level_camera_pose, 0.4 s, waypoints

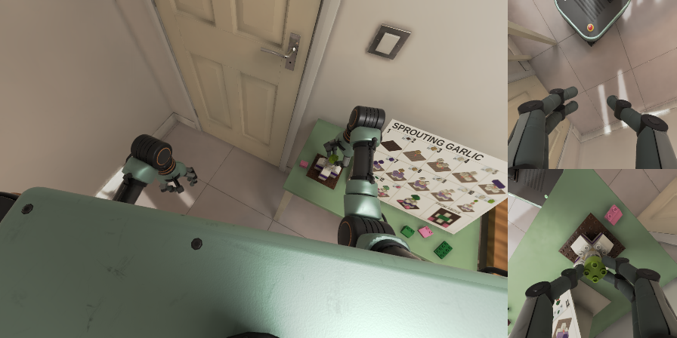R 311 671 367, 0 100 3, -26 -2 97, 22, tips 0 -18 144, 12 21 146, -12 21 146. L -254 664 255, 0 100 0, -86 0 -52, 42, tips 0 30 146, 12 -29 147, -12 -28 146. Base. Camera 1531, 0 90 43, 100 0 0
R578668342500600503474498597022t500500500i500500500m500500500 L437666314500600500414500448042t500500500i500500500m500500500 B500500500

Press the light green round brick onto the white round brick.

R578669342499600503475497597008t500523489i500479492m500479492 Lt500499500
